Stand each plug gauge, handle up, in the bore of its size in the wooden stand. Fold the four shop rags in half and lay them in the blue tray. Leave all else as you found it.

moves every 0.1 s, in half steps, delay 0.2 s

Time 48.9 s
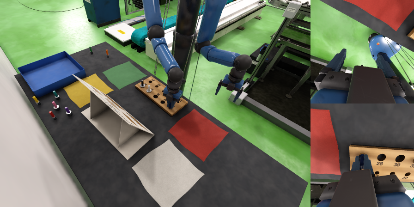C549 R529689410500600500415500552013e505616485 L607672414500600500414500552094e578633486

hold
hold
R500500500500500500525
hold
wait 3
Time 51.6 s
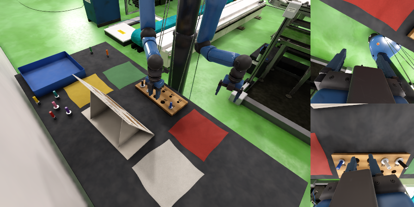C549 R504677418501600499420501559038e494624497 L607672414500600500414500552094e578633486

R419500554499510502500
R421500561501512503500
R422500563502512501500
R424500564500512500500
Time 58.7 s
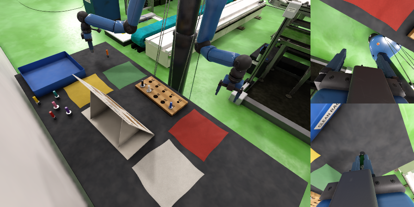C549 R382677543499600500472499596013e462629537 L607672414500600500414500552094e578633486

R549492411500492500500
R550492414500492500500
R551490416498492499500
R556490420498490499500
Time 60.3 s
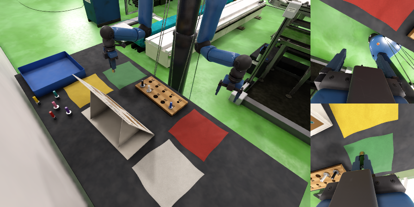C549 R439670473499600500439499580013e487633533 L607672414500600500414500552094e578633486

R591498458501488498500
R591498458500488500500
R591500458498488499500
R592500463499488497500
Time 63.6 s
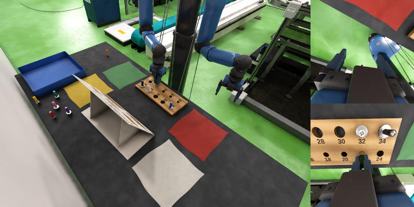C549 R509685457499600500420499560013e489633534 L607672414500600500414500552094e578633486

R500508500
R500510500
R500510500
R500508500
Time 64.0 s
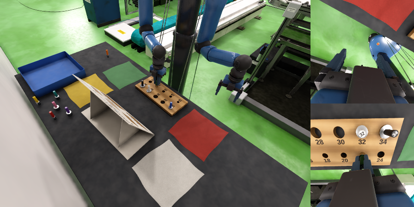C549 R509687457499600500420500560013e489633534 L607672414500600500414500552094e578633486

R500506500
R500504500
R500504500
R500506500
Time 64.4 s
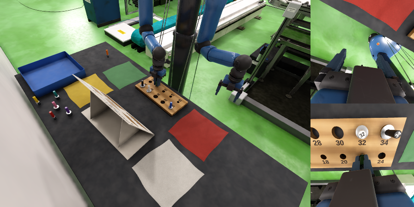C549 R509689457499600500420500560013e489633534 L607672414500600500414500552094e578633486

R500500500
hold
hold
hold
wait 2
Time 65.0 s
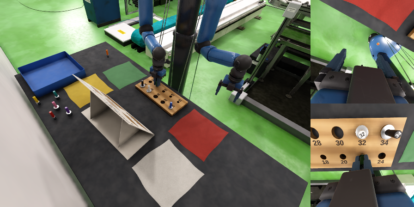C549 R509689457499600500420499560013e489633534 L607672414500600500414500552094e578633486

R500500500500500500525
hold
hold
hold
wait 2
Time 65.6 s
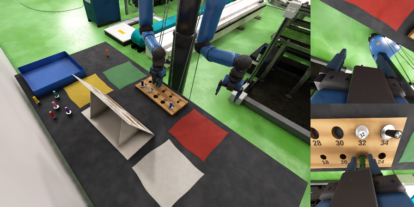C549 R509689457499600500420499560038e489633534 L607672414500600500414500552094e578633486

R500498500
R500484500
R500468500
R500450500
R500440500
R500458500
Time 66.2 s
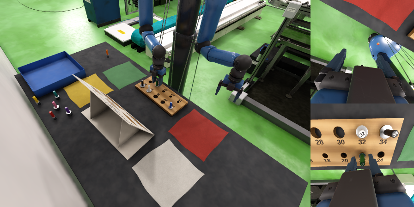C549 R509686457499600500420500560038e489633534 L607672414500600500414500552094e578633486

hold
hold
R500500500
hold
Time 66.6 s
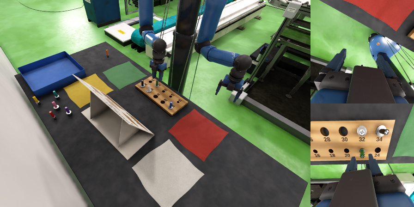C549 R509677457499600500420500560038e489633533 L607672414500600500414500552094e578633486

R491500501
R478498501500502500500
R457498502500504500500
R436498500501506498500
R419498501501508498500
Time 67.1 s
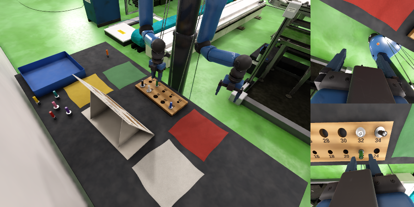C549 R507677457499600500420500560038e489633533 L607672414500600500414500552094e578633486

R408498503500508500500
R404498506499510502500
R406496509499510502500
R407496516499510502500
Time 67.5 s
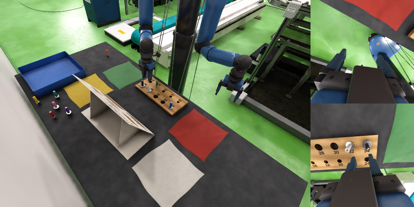C549 R490676457501600500424501565038e489633535 L607672414500600500414500552094e578633486

R408498520501510503500
R409500529502512501500
R411502536500514500500
R413502541499514502500
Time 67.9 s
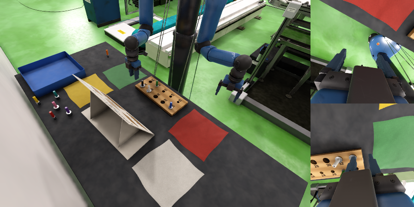C549 R470676460501600500429500570038e489633536 L607672414500600500414500552094e578633486

R414500544501514503500
R415500546501514503500
R417502549501514503500
R421502555501514503500
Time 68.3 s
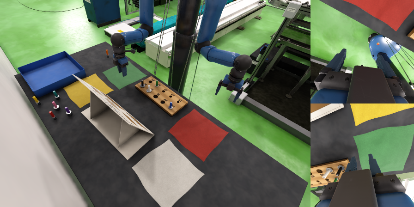C549 R450676469502600500437501578038e489633536 L607672414500600500414500552094e578633486

R428502559499514502500
R436502566499512502500
R441502575501512503500
R444500580502512501500
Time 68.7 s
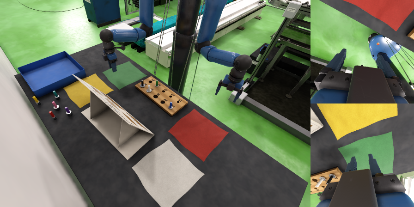C549 R433677481501600499446501584038e489633535 L607672414500600500414500552094e578633486

R448500581502512501500
R449502582501512503500
R451502584501512503500
R456502586502512501500
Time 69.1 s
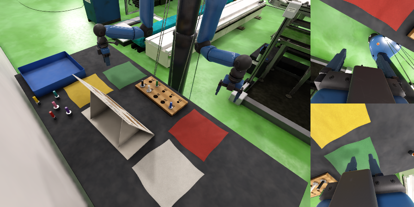C549 R420677498501600499453501588038e489633535 L607672414500600500414500552094e578633486

R465502587502512501500
R475502589502512501500
R482502591502510501500
R492500595502510501500
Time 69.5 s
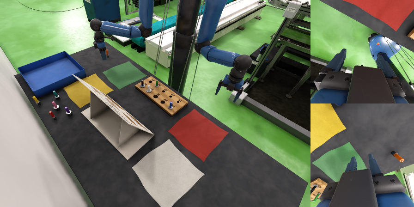C549 R412677514501600499461501592038e487633535 L607672414500600500414500552094e578633486

R498500595502510501500
R503502586502508501500
R505502576502506501500
R504500554502506501500
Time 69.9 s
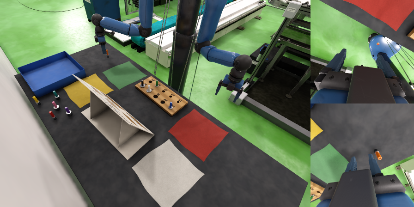C549 R408678537501600499469501595038e487633535 L607672414500600500414500552094e578633486

R501500532
R500508517
R500518506
R500530500
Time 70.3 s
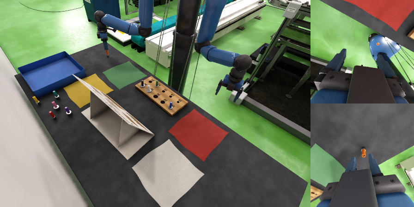C549 R409678549500600499473501596038e487633536 L607672414500600500414500552094e578633486

R501536498
R500538500
R500534500
R500526500
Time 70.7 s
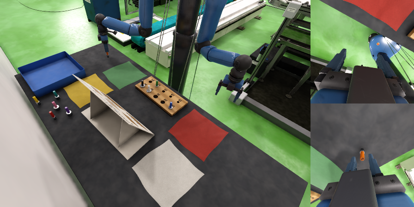C549 R409684550500600499473501596038e487633536 L607672414500600500414500552094e578633486

R500518500
R500512500
R500506500
R500502500
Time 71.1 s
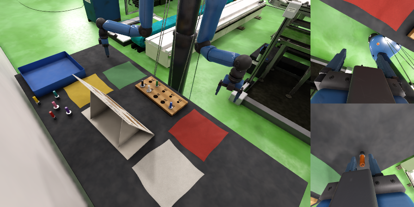C549 R409690550500600500473501596038e488633536 L607672414500600500414500552094e578633486

hold
R500500500500500500462
hold
hold
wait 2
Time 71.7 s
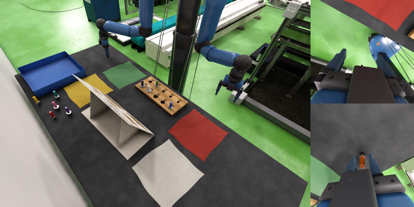C549 R409691550500600500473500596038e488633536 L607672414500600500414500552094e578633486

hold
hold
hold
hold
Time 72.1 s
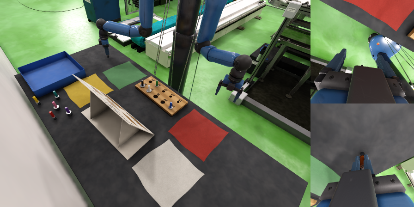C549 R409691550500600500473500596013e488633536 L607672414500600500414500552094e578633486

hold
R500488500
R501476498
R499458496
R500446487
R498450463501496498500
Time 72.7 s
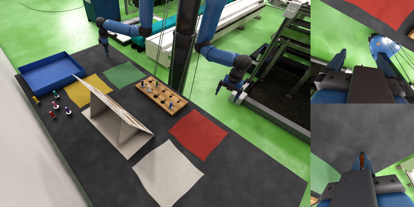C549 R409688550500600500473500596013e488633536 L607672414500600500414500552094e578633486

R496462439501494498500
R493474419500492500500
R493484408500492500500
R498488406500490500500
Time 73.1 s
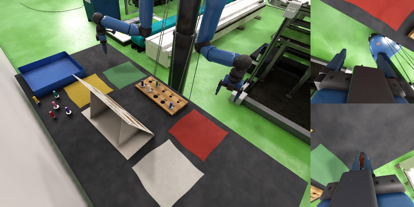C549 R409678540500600501470500595013e487633536 L607672414500600500414500552094e578633486

R504490406497490501500
R516490408497490501500
R531488413498488499500
R543488416498486499500
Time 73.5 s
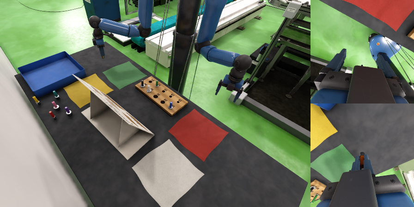C549 R409675519500600501463499593013e486633535 L607672414500600500414500552094e578633486

R549490416500486500500
R549490416500488500500
R549490418498488499500
R549490418499486497500
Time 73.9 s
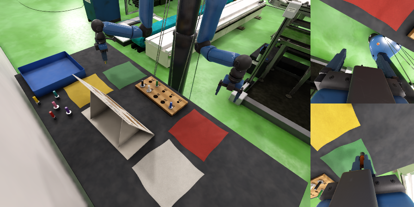C549 R417673502500600501455499589013e488633535 L607672414500600500414500552094e578633486

R551490418499486497500
R554490420498488499500
R559492425498488499500
R566494434498488499500
